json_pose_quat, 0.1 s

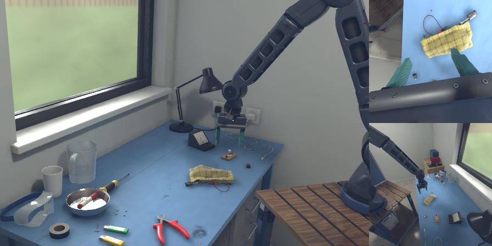R 534 297 933, 0 0 -100, 32 95 0, 80. Camera -777 944 1506, 89 -31 -32, -31 -95 6
{"arm": {"position": [0.534, 0.297, 0.933], "rotation": [0.001, 0.162, 0.987, 0.001], "gripper": 0.080}}

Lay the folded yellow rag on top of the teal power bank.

{"done": true}
